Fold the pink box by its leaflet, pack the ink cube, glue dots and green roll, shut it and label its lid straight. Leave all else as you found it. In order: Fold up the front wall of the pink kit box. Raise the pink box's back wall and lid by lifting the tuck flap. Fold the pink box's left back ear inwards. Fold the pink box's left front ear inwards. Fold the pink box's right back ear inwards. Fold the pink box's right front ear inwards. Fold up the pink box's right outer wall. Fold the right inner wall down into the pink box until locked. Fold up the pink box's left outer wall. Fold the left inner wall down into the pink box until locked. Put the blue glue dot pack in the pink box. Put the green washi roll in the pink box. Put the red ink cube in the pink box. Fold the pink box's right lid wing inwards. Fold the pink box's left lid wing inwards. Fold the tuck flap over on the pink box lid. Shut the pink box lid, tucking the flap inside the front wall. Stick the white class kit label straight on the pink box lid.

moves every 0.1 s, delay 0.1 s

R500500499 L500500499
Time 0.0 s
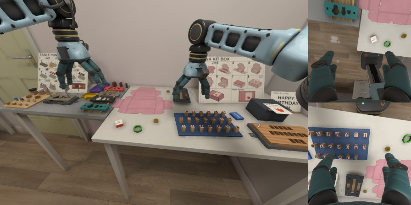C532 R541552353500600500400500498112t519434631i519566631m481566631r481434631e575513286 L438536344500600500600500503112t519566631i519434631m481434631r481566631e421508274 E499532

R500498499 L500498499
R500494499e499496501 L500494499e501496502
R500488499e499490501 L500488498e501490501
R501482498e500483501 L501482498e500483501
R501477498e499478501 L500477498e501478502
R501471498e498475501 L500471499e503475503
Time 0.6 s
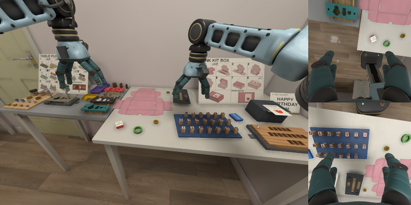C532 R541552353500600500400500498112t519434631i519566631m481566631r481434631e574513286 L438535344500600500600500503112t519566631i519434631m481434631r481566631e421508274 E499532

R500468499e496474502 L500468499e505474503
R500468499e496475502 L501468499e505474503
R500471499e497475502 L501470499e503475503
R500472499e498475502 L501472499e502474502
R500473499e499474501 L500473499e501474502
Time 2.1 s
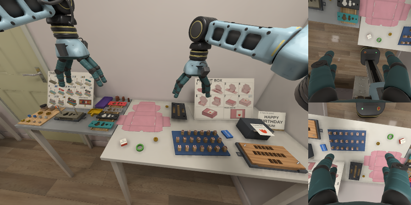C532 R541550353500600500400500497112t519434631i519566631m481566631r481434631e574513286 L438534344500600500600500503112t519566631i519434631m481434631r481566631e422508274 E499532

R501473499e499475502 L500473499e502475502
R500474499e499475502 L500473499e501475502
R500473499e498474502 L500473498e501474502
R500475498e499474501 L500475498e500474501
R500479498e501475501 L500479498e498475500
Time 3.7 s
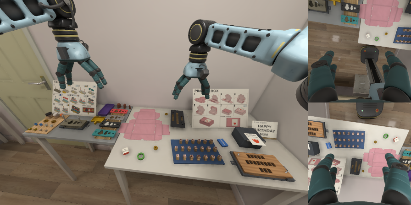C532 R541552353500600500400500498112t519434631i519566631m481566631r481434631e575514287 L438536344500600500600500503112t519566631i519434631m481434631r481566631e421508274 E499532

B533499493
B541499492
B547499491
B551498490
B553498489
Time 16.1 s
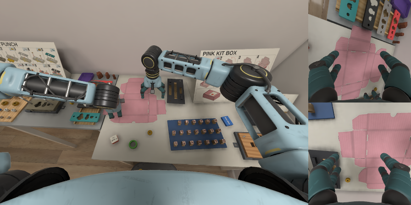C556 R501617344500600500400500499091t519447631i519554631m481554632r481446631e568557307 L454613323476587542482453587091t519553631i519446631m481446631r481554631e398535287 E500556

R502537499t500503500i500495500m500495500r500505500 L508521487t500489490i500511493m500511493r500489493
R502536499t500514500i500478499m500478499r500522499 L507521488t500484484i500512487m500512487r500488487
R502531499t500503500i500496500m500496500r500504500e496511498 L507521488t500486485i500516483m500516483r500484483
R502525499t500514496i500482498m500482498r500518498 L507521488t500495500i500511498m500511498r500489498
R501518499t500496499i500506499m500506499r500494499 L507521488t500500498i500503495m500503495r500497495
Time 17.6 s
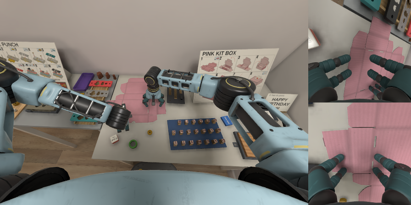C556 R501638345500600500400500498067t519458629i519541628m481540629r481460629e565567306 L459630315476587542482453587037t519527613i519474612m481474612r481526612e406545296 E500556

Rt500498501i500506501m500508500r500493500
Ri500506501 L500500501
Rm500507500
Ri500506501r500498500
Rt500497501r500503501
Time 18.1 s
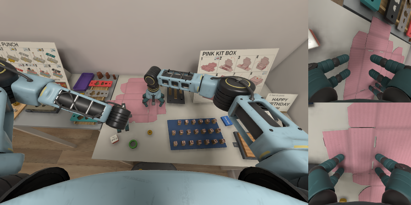C556 R502638345500600500400500498068t518458629i519542628m481546628r481453629e565567306 L459630315476587542482453587039t519528613i519472613m481472613r481528613e406545296 E500556

Rm500501501
Rm500498501r500504500
Rt500496501m500496500r500505500
Rm500495500r500505500 L501504500
Ri500507501m500494500r500504500 L501513500
L501521500
Rm500496500 L500525500e504520503
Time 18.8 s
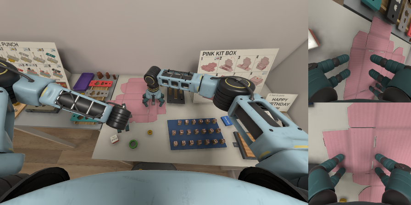C556 R502638345500600500400500498068t518458629i519542629m481545629r481457629e565567306 L459632315476587542482453587039t519528613i519472613m481472613r481528613e407546297 E500556

Rm500496500 L500521502e501520500
L500512505e499513499
Rt501496500i500508500 L500504509500500500500e499505499
L500501511
Rt501495500m500499501r500500501 L500501510m500498501
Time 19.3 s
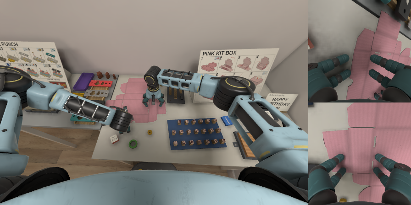C556 R502638345500600499400500498068t518458629i519542629m481541629r481458629e565567306 L459639317476587542482453587039t519528613i519472613m481474611r481528613e407552297 E500556

Ri500509500 Lm500498502
Rm500500501r500499500 L500498506m500498502
Ri500505500 L500494506
Rt500497500i500502500m500502500 L500490506m500498502
Ri500499501m500503501 L501487506
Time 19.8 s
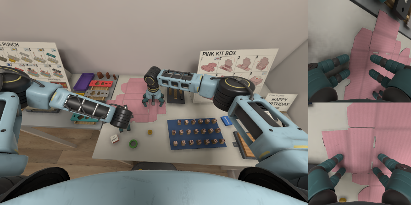C556 R501638345500600501400500498077t519456629i519549629m481540629r481457629e565567306 L459638319476588541483454587039t519528613i519472613m481471613r481528613e407551297 E500556

Ri500498500m500504501 L501485507m500501499
Rt500498500i500497500 L501483509m500503498
Rt500498501i500495501m500505501r500501501 L501483512m500504497
Ri500495501 L501483516m500505496
Rt499499501i500494501m500506501 L500488517m500502498
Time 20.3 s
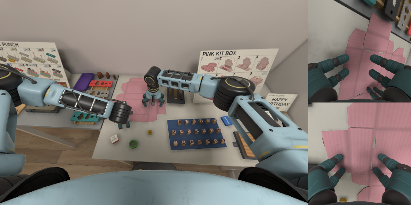C556 R501638345500600501400500499076t519456629i519548629m481540629r481457629e565567306 L459632321476588542483454587039t519528613i519472613m481470614r481528613e406548296 E500556

Ri500493500m500506501 L497495521
Ri500492500m500507501 L496502524
Rt499499500i500491500 L497505526
Rm500507501 L499508526
Ri500494500m500508500 L500510525
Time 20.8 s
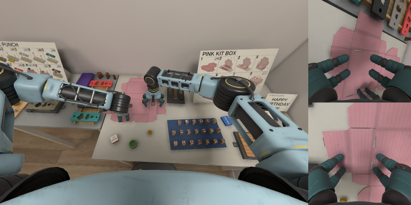C556 R501638345500600500400500499072t519456629i519544629m481541629r481457629e565567306 L458630330475588542482454587039t519528613i519472613m481472612r481528613e405546296 E500556

Ri500494500 L501510520
Rt500500501m500508500 L501506512
Rm500507500
L500500501
Rt500501500
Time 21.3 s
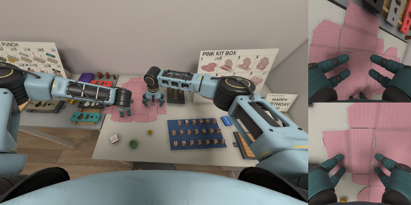C556 R501638345500600500400500499070t518456629i519542629m481544629r481457629e565567306 L458634337475587542482454587039t519528613i519472613m481472612r481528613e407548297 E500556

Ri500496500
Rr500500499 L502500498
R501510499m500504501 L510499487
R501512499t500501500m500503501 L519498474
L526496465500501500500
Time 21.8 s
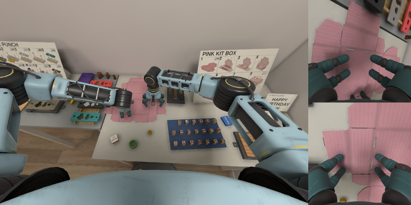C556 R501638345500600500400500499070t518456629i519542629m481545629r481457628e565567306 L459633335476587542482453587039t519528613i519472613m481472612r481528613e407548297 E500556

Rm500503501r500500501 L528496462e520500511
Rt500502501i500497501m500502501 L528497462e521502511
L527499463499501500500e524505512
L521506472
Rt500503501m500501500 L514513483
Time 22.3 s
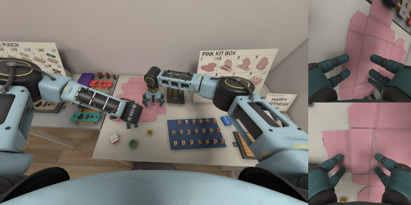C556 R501638345500600500400500499070t519456629i519542629m481545629r481457629e565567306 L470632320476587543483453587039t519528613i519472613m481472612r481528613e415549302 E500556

L507519493
L503521499
Ri500498501m500500501 L500515506
L500508511
Rt500504501m500499501 L500501511
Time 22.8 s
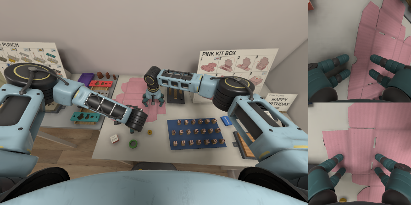C556 R501638345500600500400500499070t519456629i519542629m481545629r481457629e565567306 L473639318476587542484454587039t519528613i519472613m481473612r481528613e420554304 E500556

Rm500499500 L500499509m500499501
L500497507
Rm500498500r500499501 L500496508m500499501
Ri500499501 L500494508
L500492508m500502499
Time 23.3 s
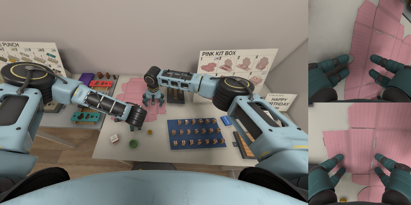C556 R501638346500600500400500499070t519456629i519542629m481545629r481457629e565567307 L473638320477588542484454588039t519528613i519472613m481469615r481528613e419554304 E500556

Rt500505500m500497500 L500489508m500504497
L500487510m500505496
Rr500499500 L500486512m500506495
L501487513m500507494
Ri500499501m500498500 L501487515m500507494
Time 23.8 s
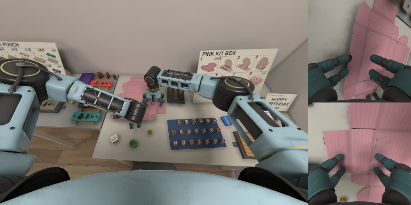C556 R501638346500600500400500499069t519457629i519542629m481543629r481457629e565567307 L473633322477588541485455588039t519528613i519472613m481469615r481528613e418551304 E500556

L501488516
Ri500500501 L501492514m500504496
hold
Rr500500501 Lm500499501
Lm500497503
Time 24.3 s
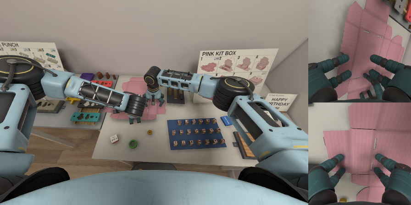C556 R501638345500600500400500499069t519457629i519543629m481543629r481457629e565567306 L473629326476588542484454587039t519528613i519472613m481475609r481528613e417548303 E500556

Rm500498501
hold
L498503492500501500500
R501512498 L495507478500502500500m500499501
L493515471500503500500
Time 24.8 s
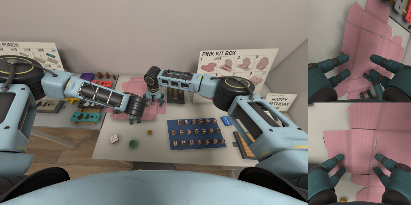C556 R501638345500600500400500499069t519457629i519543629m481543629r481457629e565567306 L473629325476588542484454587039t519528613i519472613m481472612r481528613e417548303 E500556

Rr500500501 L495524477
Rm500499501 L498524491
L500516507e504504502
L500505516
L500497520
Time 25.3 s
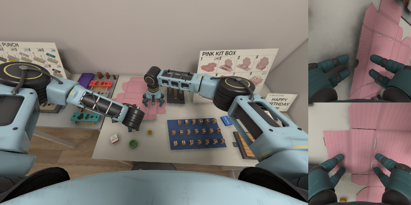C556 R501638345500600500400500499069t519457629i519543629m481543629r481457629e565567306 L471637319477587543486454587039t519528613i519472613m481472613r481528613e417553303 E500556

L501491520
L501486520
Rt500504501 L501484521
Rm500499500r500501500 L501486523
L501491525m500501499
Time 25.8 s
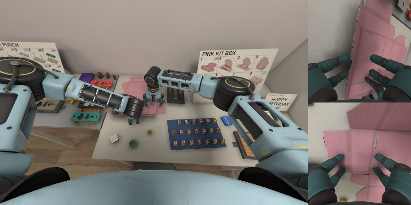C556 R501638345500600501400500499069t519457629i519543629m481543629r481457629e565567306 L471632328477588543486454588039t519528613i519472613m481471613r481528613e417549303 E500556

Ri500500501 L501497527
L501503527m500502499
L501508526m500502499
L500509520
L500507512
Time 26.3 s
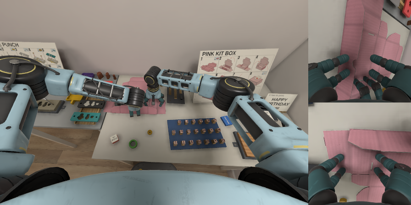C556 R501638345500600500400500499069t519457629i519543629m481543629r481457629e565567306 L472632338477588542486454588039t519528613i519472613m481471613r481528613e417549303 E500556

Lm500501499
hold
hold
L499494491
L498485480
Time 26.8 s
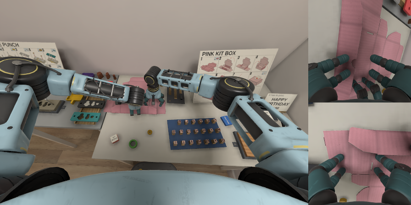C556 R501638346500600500400500499069t519457629i519543629m481543629r481457629e564567306 L472633340478588542487454588039t519528613i519472613m481473611r481528613e418550303 E500556

Rm500498501 L493474474501499500500
Rr500500501 L487468479500497498500m500499501
L477471502500490488500
L469478526500483477500e448493467
Rt500503500 L464486543500477468500e446503461
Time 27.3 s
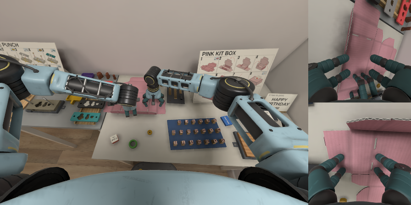C556 R501638345500600500400500499069t519458629i519543629m481543629r481457629e564567306 L467622334482589542478455586039t519528613i519472613m481472612r481528613e410545299 E500556

Rm500498500 L463490551501474464500e453507461
L467494554501473463500
L472497558501473463500
L481502562501474463500
L490506565502474463500
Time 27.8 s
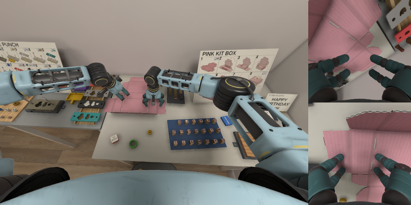C556 R501638345500600500400500499069t519457629i519543629m481543629r481457629e565567306 L454619356514590541430480568039t519528613i519472613m481472612r481528613e393547285 E500556

Rr500501500 L499510568502474463500
L505513570502474464500e522526520
L508515571502474464500e530531524
L509515568502475467500
L507511548501482476500
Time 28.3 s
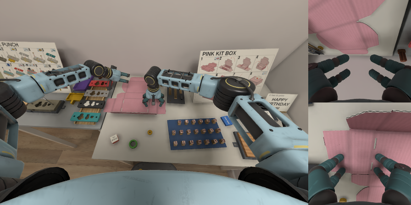C556 R501638345500600500400500499069t519457629i519543629m481543629r481457629e565567306 L454623385541575553410523537040t519528613i519472613m481472612r481528613e398557290 E500556

hold
L503503507
Rt500503501 L502502501501499499500
Ri500501501
Rr500501501 L502501500
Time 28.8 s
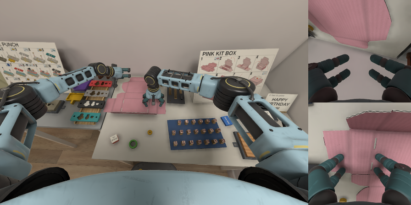C556 R501638345500600500400500499069t519457629i519543629m481543629r481457629e565567306 L455625394545567559411537526040t519528613i519472613m481472612r481528613e405565294 E500556

hold
L504504504
L507512511
L511519517
L511523519
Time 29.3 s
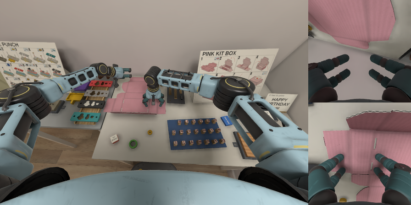C556 R501638345500600500400500499069t519457629i519543629m481543629r481457629e565567306 L457627396545567559411537526040t519528613i519472613m481472612r481528613e407566295 E500556

L511523516
Rm500499501 L509524510
Rr500502501 L508520505
L509512502
L509505501
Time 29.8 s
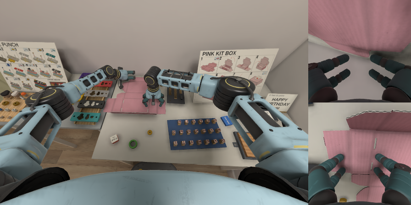C556 R501638345500600500400500499069t519457629i519543629m481543629r481457629e565567306 L461636401546567559411537526039t519528612i519472613m481472612r481528613e419574299 E500556

Rm500499500r500502500 L510502500
L509502500t500501501
L507502500t500502501
L505501500
L504499500
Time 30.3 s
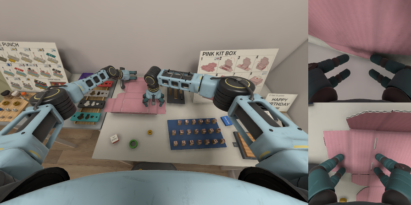C556 R502638345500600500400500499069t519457629i519543629m481543629r481457629e565567306 L463636402545567559411537526039t519528612i519472613m481472612r481528613e421574300 E500556

L504496500500501498500
L504491500500503496500
L504485499500505493500
L503479497500507490500
L502473494500509487500t500499499
